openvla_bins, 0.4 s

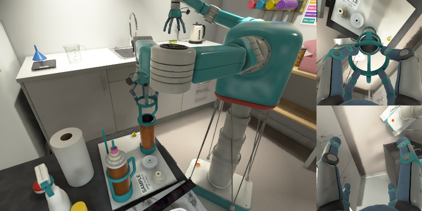R 106 -492 1101, 0 85 52, -50 45 -74, 126, tips 0 -73 123, 72 0 123, 0 72 123, -72 0 123. L -55 -33 717, 0 85 52, -98 10 -16, 59, tips 0 37 122, 35 0 122, 0 -36 122, -36 0 122. Base. Camera 662, 0 -85 -53

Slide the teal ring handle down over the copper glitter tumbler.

128 128 128 128 128 128 255 128 128 128 128 128 128 128 128 128 128 128 128 128 147 140 128 128 128 146 128 129 128 130 128 128 128 126 128 126 128 128 128 128 128
